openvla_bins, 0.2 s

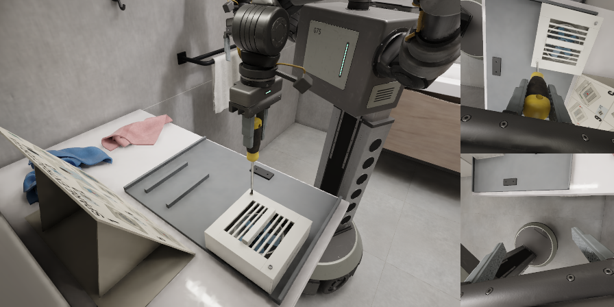R 48 -335 893, 4 98 18, -91 -4 40, 110. L 50 -34 551, 0 82 57, -65 44 -62, 31. Base. Camera 527, 0 -81 -59

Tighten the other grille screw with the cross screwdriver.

128 128 128 128 128 128 255 129 128 129 128 199 179 51 128 128 128
